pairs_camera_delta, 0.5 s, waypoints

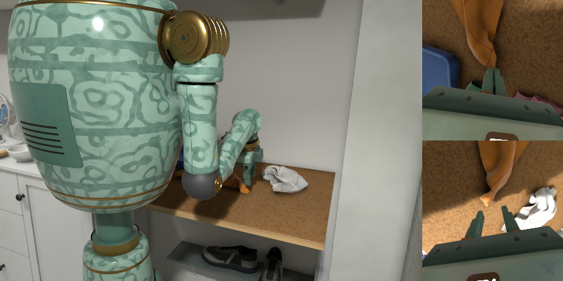R 130 124 1042, 11 86 50, 39 -50 77, 40. L -149 115 1177, 13 85 51, -41 51 -75, 2. Base. Camera 440, 1 -97 -25

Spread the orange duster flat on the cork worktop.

R: position x=-8 y=-46 z=+23 rotation rx=-2.8 ry=-9.6 rz=-4.3 | L: position x=+0 y=+0 z=+0 rotation rx=+0.3 ry=+0.0 rz=-0.1 grip=+1 | base forward=+0 left=+0 turn_left=+0.0
